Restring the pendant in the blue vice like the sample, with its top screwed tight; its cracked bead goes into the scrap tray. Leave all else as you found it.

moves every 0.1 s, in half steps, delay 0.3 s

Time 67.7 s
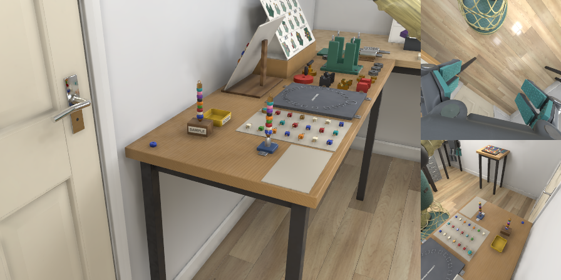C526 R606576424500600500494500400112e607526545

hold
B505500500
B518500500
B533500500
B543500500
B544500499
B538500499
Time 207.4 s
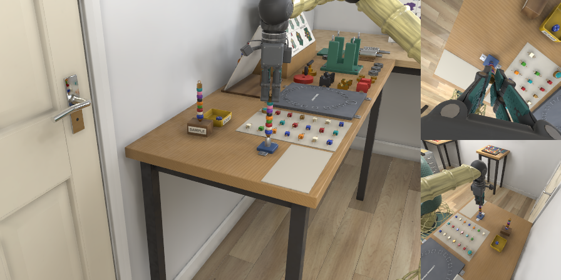C526 R541600529500600500540500592010e621536620

R499496501500604500500
R500500500500492500500
hold
hold
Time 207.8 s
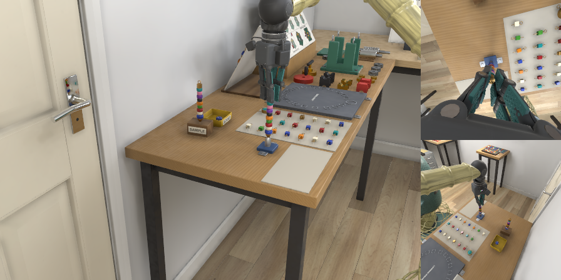C526 R541600529500600499593500536011e624528616

hold
hold
R500500500501512501500
R500500500503528500500
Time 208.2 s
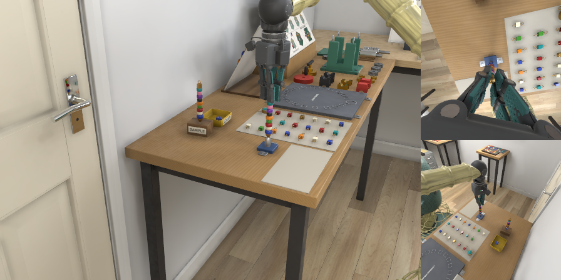C526 R541600529500600499583500556010e623530617

R500500500503534500500
R500500500500532500500e503492495
R500500500500522500500
R500500500500512500500
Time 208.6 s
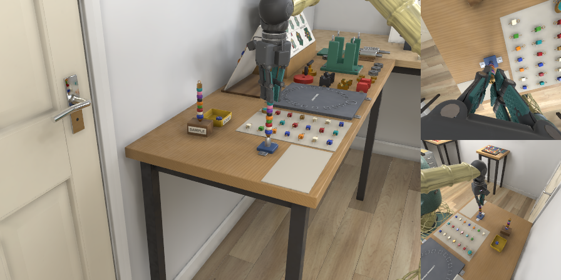C526 R541600529500600500591500542010e624528615

R500500500500500500500
hold
hold
hold
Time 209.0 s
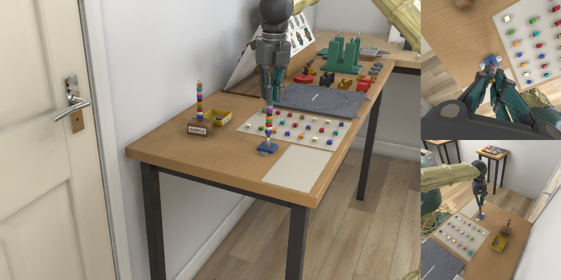C526 R541600529500600500594500533010e624528615

hold
R500500500500498500523
hold
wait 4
R500498497500500500510
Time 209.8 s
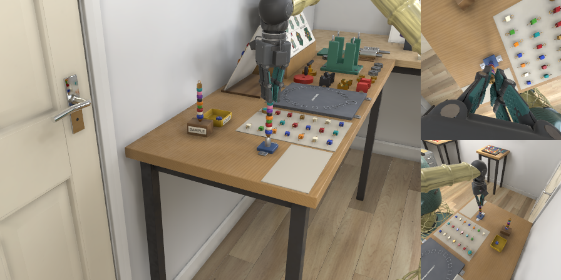C526 R541600529500600500594500534015e624528615

R500486497
R501470499
R504452499
R507438499
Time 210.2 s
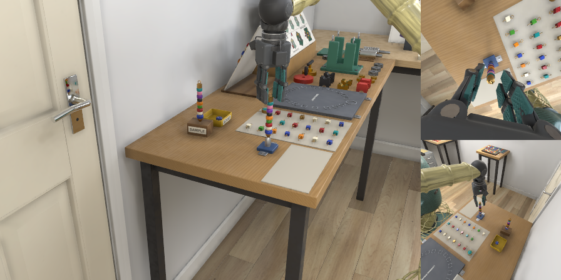C526 R541600529500600500594500534044e624527615

R519432497
R536432495
R550440496
R557450495e536490513
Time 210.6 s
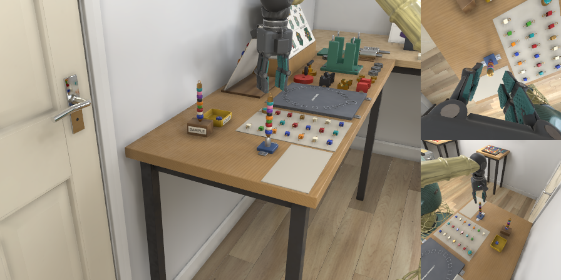C526 R542589529500600500594500534043e628523614

R550464496e530496513
R537478497e524496508
R523488496
hold
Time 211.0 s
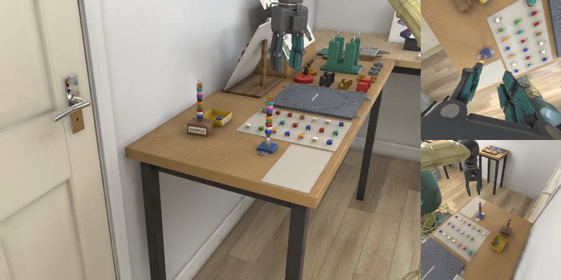C526 R553576528500600500594500534043e637521617

hold
hold
hold
hold
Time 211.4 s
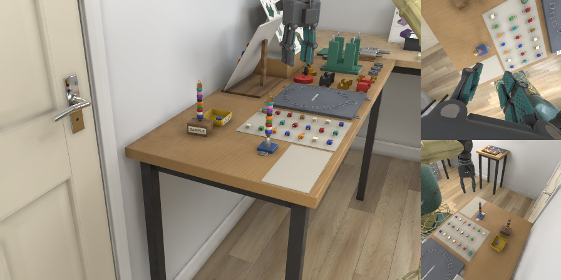C526 R557574528500600500594500534043e638520617

hold
hold
hold
hold
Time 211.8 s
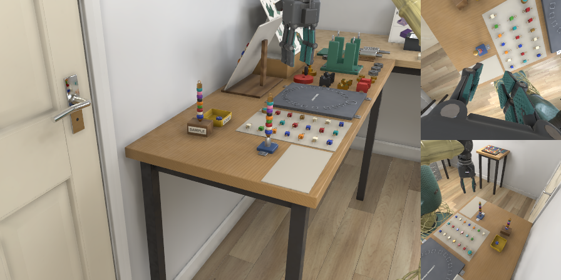C526 R557574528500600500594500534043e638520617

hold
hold
hold
hold
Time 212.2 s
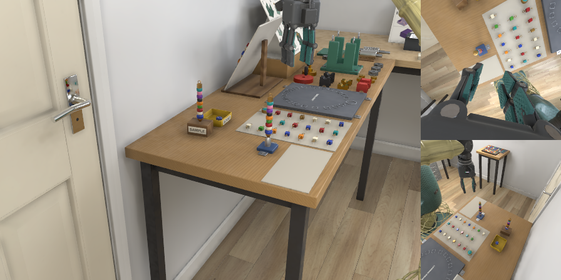C526 R557574528500600500594500534043e638520617

done
